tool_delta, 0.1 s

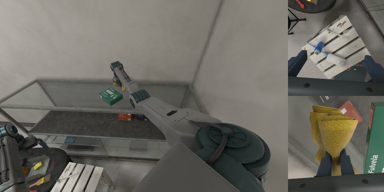R -201 505 795, 1 95 31, -63 25 -74, 14. L -624 627 251, 0 100 0, 75 0 67, 110. Camera 1617, 0 62 78, 100 0 0

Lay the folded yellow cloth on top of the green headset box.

R494513489499500501493 L500500500500500500500
